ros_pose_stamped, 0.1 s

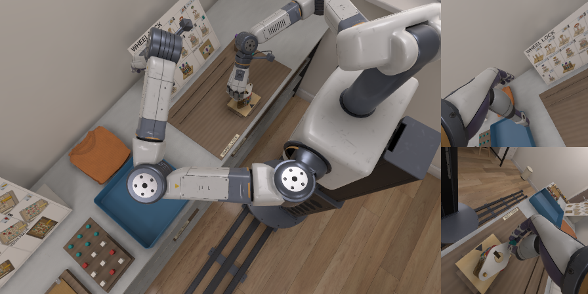R 409 -88 965, -1 0 -100, -33 95 0, 8, tips 15 34 124, 21 57 126, 4 59 125, -12 52 122, -27 55 109. L 586 145 1243, 0 0 -100, -100 0 0, 96, tips 15 12 123, 21 -106 124, 4 -106 125, -13 -107 122, -28 -104 102. Base. Camera 126 401 1880, 22 -25 -94, -81 -59 -3
right_pose: {position: {x: 0.4087, y: -0.0881, z: 0.9653}, orientation: {x: 0.166, y: -0.986, z: 0.000, w: 0.005}}
right_gripper: {position: 0.0084}
right_thumb: {thumb_x: 0.0152, thumb_y: 0.0344, thumb_z: 0.1240}
right_index: {index_x: 0.0208, index_y: 0.0566, index_z: 0.1256}
right_middle: {middle_x: 0.0042, middle_y: 0.0590, middle_z: 0.1252}
right_ring: {ring_x: -0.0125, ring_y: 0.0523, ring_z: 0.1220}
right_little: {little_x: -0.0271, little_y: 0.0551, little_z: 0.1092}
left_pose: {position: {x: 0.5861, y: 0.1446, z: 1.2425}, orientation: {x: 0.707, y: -0.707, z: 0.000, w: 0.000}}
left_gripper: {position: 0.0960}
left_thumb: {thumb_x: 0.0151, thumb_y: 0.0120, thumb_z: 0.1231}
left_index: {index_x: 0.0211, index_y: -0.1057, index_z: 0.1242}
left_middle: {middle_x: 0.0040, middle_y: -0.1062, middle_z: 0.1253}
left_ring: {ring_x: -0.0125, ring_y: -0.1069, ring_z: 0.1216}
left_little: {little_x: -0.0281, little_y: -0.1044, little_z: 0.1022}
base: {forward: 0.0000, left: 0.0000, turn_left: 0.000}

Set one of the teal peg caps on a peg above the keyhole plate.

right_pose: {position: {x: 0.4087, y: -0.0881, z: 0.9614}, orientation: {x: 0.165, y: -0.986, z: 0.000, w: 0.005}}
right_gripper: {position: 0.0000}
right_thumb: {thumb_x: 0.0159, thumb_y: 0.0407, thumb_z: 0.1230}
right_index: {index_x: 0.0205, index_y: 0.0534, index_z: 0.1246}
right_middle: {middle_x: 0.0044, middle_y: 0.0558, middle_z: 0.1241}
right_ring: {ring_x: -0.0125, ring_y: 0.0522, ring_z: 0.1220}
left_pose: {position: {x: 0.5862, y: 0.1446, z: 1.2425}, orientation: {x: 0.707, y: -0.707, z: 0.000, w: 0.000}}
base: {forward: 0.0000, left: -0.0001, turn_left: 0.000}
